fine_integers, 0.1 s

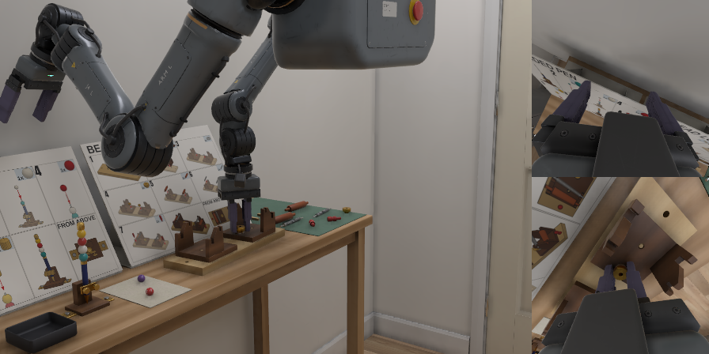R 378 -112 45, 0 0 -100, -60 -80 0, 22. L 614 291 344, 48 21 -85, 26 -96 -8, 94. Base. Camera -584 1007 464, 61 -77 -20, -79 -61 -2
37790,-11164,4550,-29828,9847,-11,2240,61428,29133,34414,-28635,-3520,-7808,9400,0,0,0

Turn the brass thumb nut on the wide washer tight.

37779,-11173,4537,-27267,15597,-12,48,61429,29136,34416,-28632,-3518,-7803,9400,6,0,2
